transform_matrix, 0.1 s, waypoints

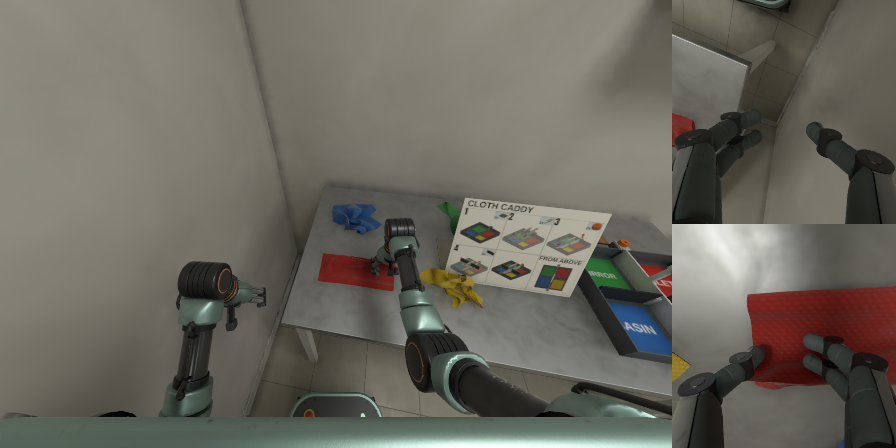R 533 -178 831, 0 0 -100, 17 99 0, 38, tips 0 -28 146, 12 27 147, -12 27 146. L 383 249 927, 21 0 -98, -17 98 -3, 44, tips 0 31 145, 12 -30 147, -12 -30 146. Base. Head 0 49. Camera 131 0 1551, 66 0 -75, 0 -100 0
right matrix: -0.986 0.168 -0.001 0.533 0.168 0.986 -0.004 -0.178 0.001 -0.004 -1.000 0.831; gripper: 0.038; thumb: 0.000 -0.028 0.146; index: 0.012 0.027 0.147; middle: -0.012 0.027 0.146
left matrix: -0.963 -0.171 0.209 0.383 -0.174 0.985 0.002 0.249 -0.206 -0.035 -0.978 0.927; gripper: 0.044; thumb: 0.000 0.031 0.145; index: 0.012 -0.030 0.147; middle: -0.012 -0.030 0.146
base: 0.000 0.000 0.000
head: 0.000 0.849

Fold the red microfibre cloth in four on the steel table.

right matrix: -0.986 0.169 -0.001 0.534 0.169 0.986 -0.005 -0.176 0.000 -0.005 -1.000 0.818; thumb: 0.000 -0.029 0.145
left matrix: -0.963 -0.171 0.209 0.383 -0.174 0.985 0.002 0.250 -0.206 -0.035 -0.978 0.927; index: 0.012 -0.030 0.146
base: 0.000 0.000 0.001
head: -0.011 0.855
